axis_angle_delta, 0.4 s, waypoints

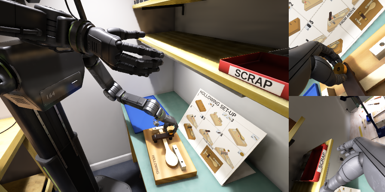R 515 -81 645, 74 65 -16, 59 -75 -30, 81, tips 13 -10 103, 18 89 104, 3 90 105, -11 90 102, -24 88 86. L 493 251 102, 0 1 -100, -88 -47 0, 24, tips 13 -21 105, 20 -57 106, 5 -58 105, -8 -33 55, -18 -33 50. Base. Camera 619 -371 703, -34 80 -49, 93 35 -8

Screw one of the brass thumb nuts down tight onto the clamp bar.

right position: -0.1 0.1 0.0; rotation: -0.44 -0.86 -0.26 0.1
left position: -0.1 0.1 0.0; rotation: -0.01 0.00 -1.00 59.1; gripper: 0.7; thumb: 0.0 -1.3 -0.4; index: -0.1 0.6 -0.3; middle: 0.0 0.5 -0.2; ring: 0.0 -0.1 -0.3; little: 0.1 0.0 -0.2
base: 0.0 0.0 0.0
